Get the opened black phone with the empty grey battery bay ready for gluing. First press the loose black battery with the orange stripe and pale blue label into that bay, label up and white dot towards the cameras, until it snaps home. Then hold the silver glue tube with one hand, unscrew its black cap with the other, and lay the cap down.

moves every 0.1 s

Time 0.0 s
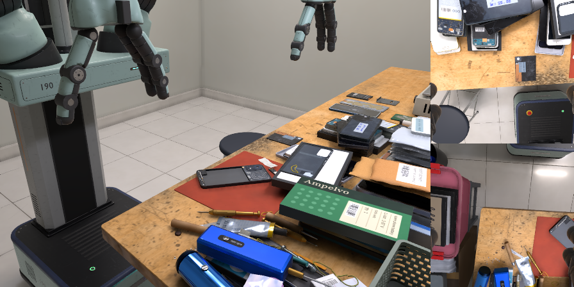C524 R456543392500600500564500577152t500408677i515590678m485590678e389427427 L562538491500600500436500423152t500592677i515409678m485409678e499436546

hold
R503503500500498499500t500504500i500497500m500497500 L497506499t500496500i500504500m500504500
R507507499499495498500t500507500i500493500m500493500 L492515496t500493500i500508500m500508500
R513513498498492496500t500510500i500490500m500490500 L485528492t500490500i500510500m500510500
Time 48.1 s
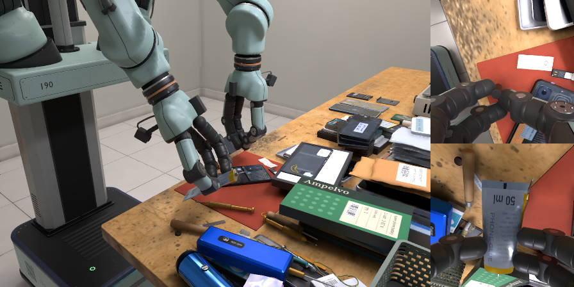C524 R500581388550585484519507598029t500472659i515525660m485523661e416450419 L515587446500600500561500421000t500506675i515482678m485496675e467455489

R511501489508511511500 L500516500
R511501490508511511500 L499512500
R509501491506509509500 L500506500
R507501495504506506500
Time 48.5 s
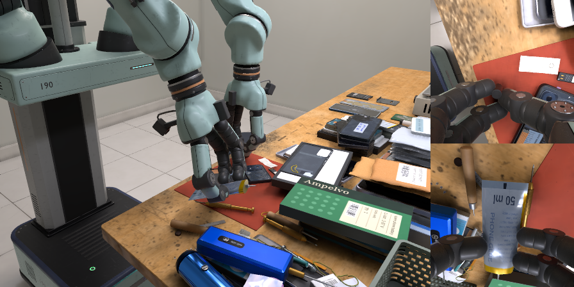C524 R504581384535593487532501595029t500472659i515525660m485523661e417457415 L515591446500600500561500421000t500507676i515483678m485496675e468458487

R503500498502503503500
hold
hold
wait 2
L500501500
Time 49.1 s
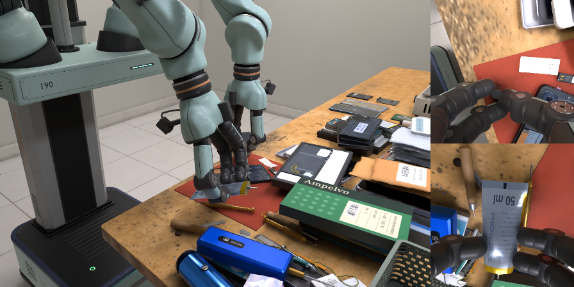C524 R504581384534593488533501594029t500472659i515525660m485523661e418458415 L515591446500600500561499421000t500507676i515483678m485496675e468458488

L500502500
L500503500
L500504500
L500504500
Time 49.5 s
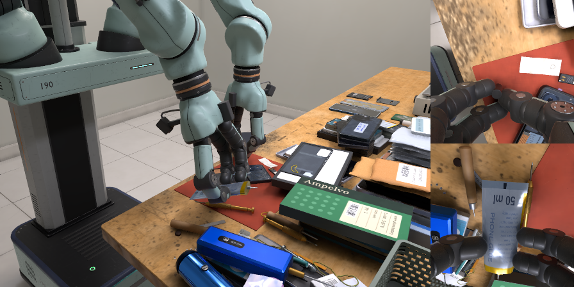C524 R504581384534593488533501594029t500472659i515525660m485523661e418458415 L515593446500600500561500421000t500507676i515483678m485496675e469459487

L500504500
L500503500
L500499500
hold
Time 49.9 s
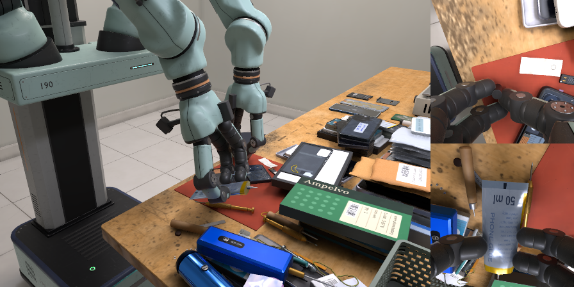C524 R504581384534593488533501594029t500472659i515525660m485523661e418458415 L515593446501600500561500421000t500507676i515483677m485496675e469459487

L500500500
hold
hold
hold
Lt500489495i500514494m500506497
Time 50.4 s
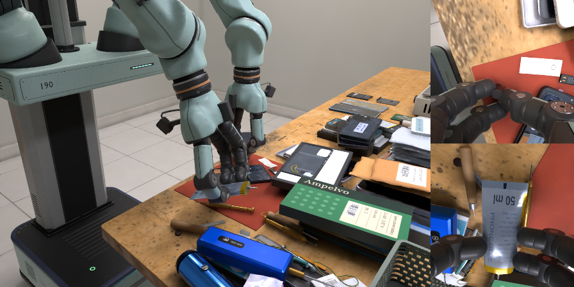C524 R504581384534593488533501594029t500472659i515525660m485523661e418458415 L515593446500600500561499421000t500507676i515483677m485496675e469459487

Lt500497499i500504499m500502500
Lt500501500i500499500m500499500
hold
Lt500501499m500499499
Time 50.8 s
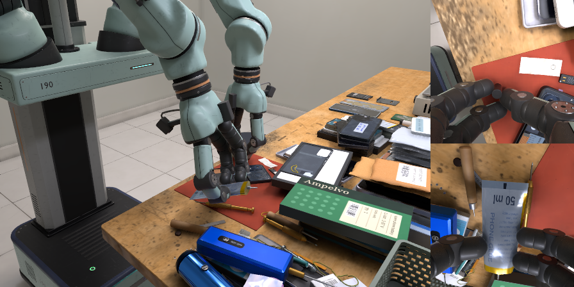C524 R504581384534593488533501594029t500472659i515525660m485523661e418458415 L515593446500600500561499421000t500508676i515481678m485495676e469459487

Li500500499m500499500
Lt500503500i500497500m500497500
Lt500509501i500493500m500490501
Lt500514501i500488500m500486502
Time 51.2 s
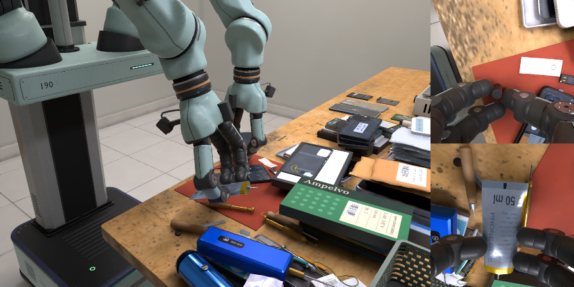C524 R504581384534593488533501594029t500472659i515525660m485523661e418458415 L515593446500600500561499421004t500512676i515478678m485492676e469459487

Li500492500m500487502
Li500496500m500491501
Lt500503500i500501500m500495501
R501501500 L500499500i500503501
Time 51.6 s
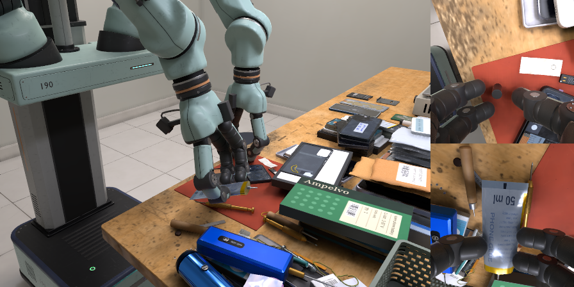C524 R504581384534593488533501594029t500472659i515525660m485523661e418458415 L515593446500600500561499421026t500523677i515470678m485479677e469459487

R503505499 L499495500
R506510498 L499490500i500503500
R510517497 L500484501i500503500
R512521496 L499479502i500503500
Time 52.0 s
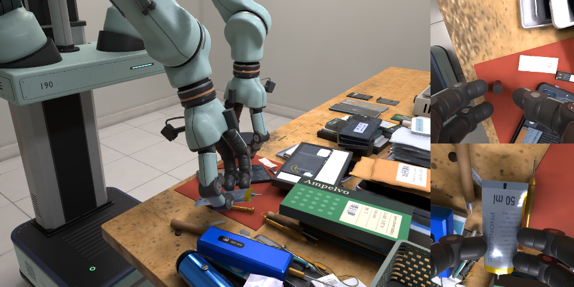C524 R507586383534593488533500594029t500472659i515525660m485523661e420463414 L515589446501600499561499421025t500524677i515474678m485478678e468457488

R508518497500501500500 L495473504i500503500
R503512499 L491468507i500503500
R500508500500500499500 L490465509
R500506500 L489468509
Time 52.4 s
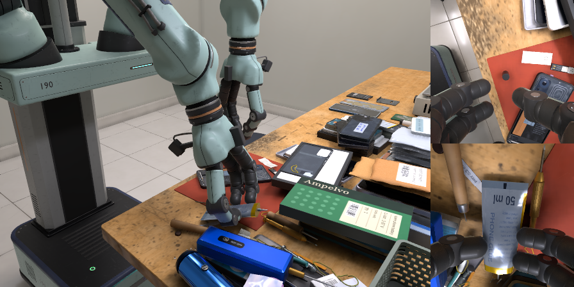C524 R509592382534593488534500594029t500472659i515525660m485523661e423468413 L512576449501600499561499421024t500524677i515477678m485478678e463446493

R500505500 L492475507
R500504501 L494482505
R499503500 L497490502
R499502500 L499497501
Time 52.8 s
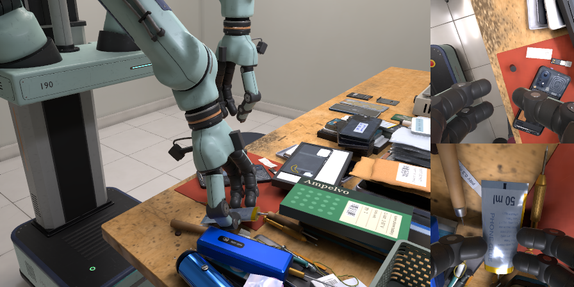C524 R509594382534593488533500594029t500472659i515524660m485523661e423469413 L509568451501600499561499421024t500524677i515477678m485478678e459440496

hold
hold
hold
Rt500507497i500496499m500492495
Rt500502499i500499500m500498499
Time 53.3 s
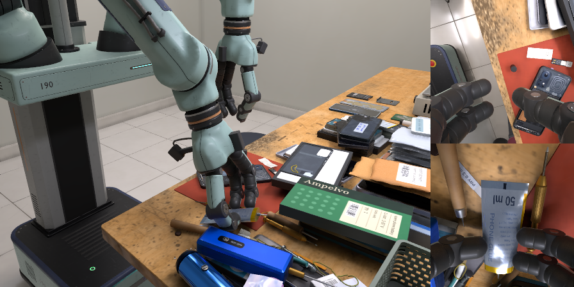C524 R509594382534593488534500594029t500472659i515525660m485523661e423469413 L509568451500600500561499421024t500524677i515477678m485478678e459440496

Rt500499500i500501500m500501500
hold
Rt500499500i500501500m500501500
Rt500498500i500502500m500503500
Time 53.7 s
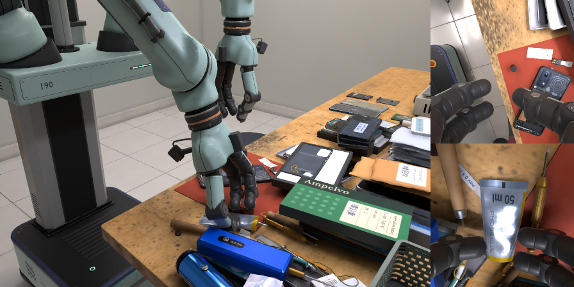C524 R509594382534593488534500594031t500471659i515526660m485524661e423469413 L509568451500600500561499421024t500524677i515477678m485478678e459440496

Rt500495499i500506500m500507499
Rt500496499i500505500m500507499
Rt500498499
hold
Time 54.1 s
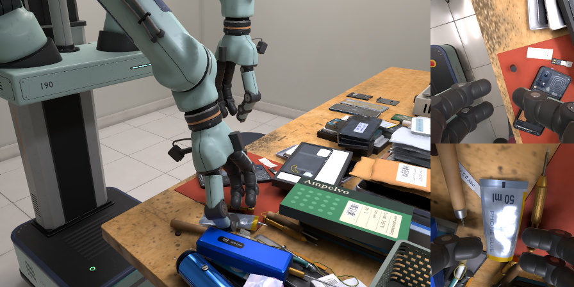C524 R509594382534593488534500594041t500467658i515531660m485531660e423469413 L509568451500600500561499421024t500524677i515477678m485478678e459440496

hold
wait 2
R500497500
R500493500
R501488501
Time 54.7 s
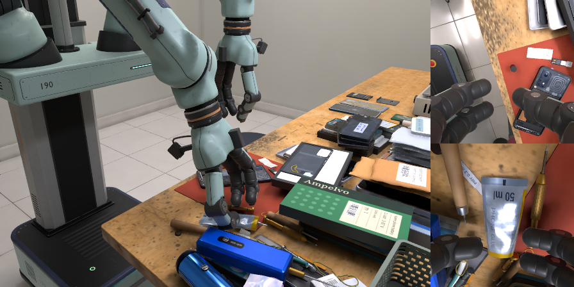C524 R509592382534593488534500594041t500467658i515531660m485531660e423468413 L509568451500600500561499421024t500524677i515477678m485478678e459440496

R500485502
R497482502
R493479503
R486475505
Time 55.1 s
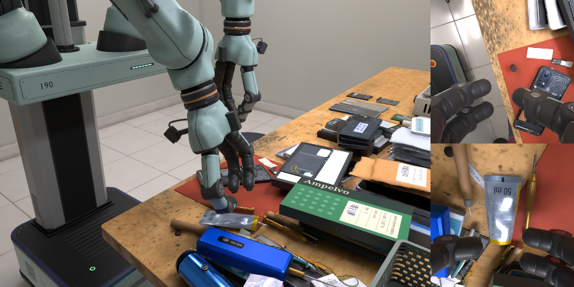C524 R507584383534593488534500594041t500467658i515531660m485531660e420463414 L509568451500600500561500421024t500524677i515477678m485478678e459440496

R479472507
R476470507
R477472507
R481478505
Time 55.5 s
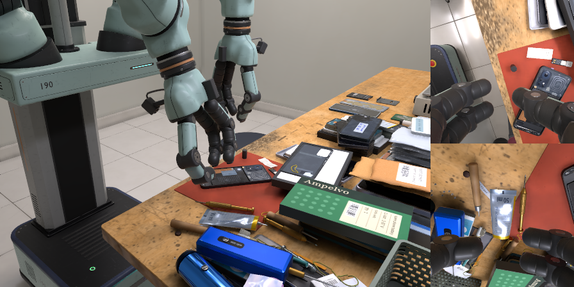C524 R497572386535593487534500594041t500467658i515531660m485531660e412449416 L509568451500600500561500421024t500524677i515477678m485478678e459440496

R486484503
R493492502
hold
hold
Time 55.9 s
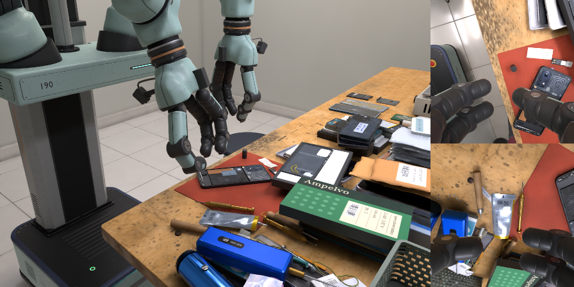C524 R495569387534593488534500594041t500467658i515531660m485531660e408445417 L509568451500600500561499421024t500524677i515477678m485478678e459440496

hold
hold
hold
hold
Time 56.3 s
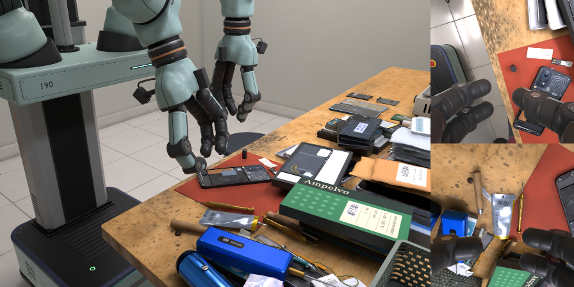C524 R495569387534593488534500594041t500467658i515531660m485531660e408445417 L509568451500600500561499421024t500524677i515477678m485478678e459440496

hold
hold
hold
hold
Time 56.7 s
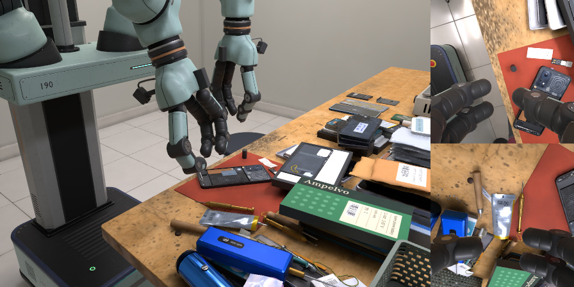C524 R495569387534593488534500594041t500467658i515531660m485531660e408445417 L509568451500600500561499421024t500524677i515477678m485478678e459440496

done
